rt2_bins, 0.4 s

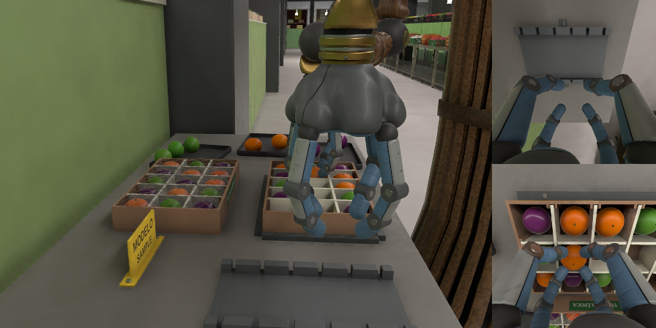R 455 33 886, 0 0 -100, 92 40 0, 37, tips 0 -29 178, 28 0 179, 0 28 179, -29 -1 178. L 640 504 980, 0 0 -100, -92 -40 0, 55, tips 0 37 179, 37 0 179, 0 -37 178, -37 0 179. Camera 891 965 1195, -27 -92 -28, -96 28 0

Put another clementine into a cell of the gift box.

0 128 128 128 128 128 128 197 128 125 129 134 128 129 128 133 129 125 128 129 128 128 128 128 128 128 183 128 128 128 128 128 128 128 128 128 128 128 128
